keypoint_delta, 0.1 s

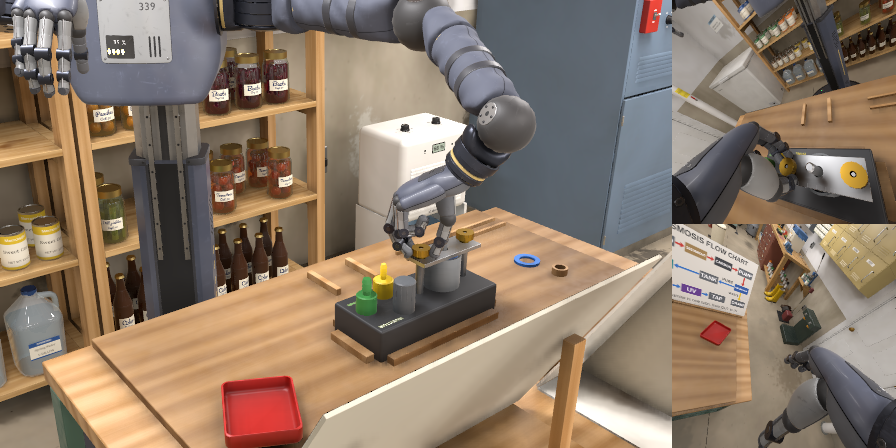R -340 221 990, 0 100 0, 4 0 -100, 96, tips 15 -12 123, 21 106 124, 4 106 125, -13 107 122, -28 104 102. L 123 468 998, 0 100 1, 95 0 -32, 21, tips 15 -28 125, 24 -64 126, 7 -64 126, -10 -40 66, -22 -40 59. Base. Camera 1445, 0 40 92, 100 0 0

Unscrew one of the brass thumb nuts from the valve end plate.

R501500500t500500500 L501500501485500511514500487t501492498i499508499m500503499r500500500l500500500 B500500500
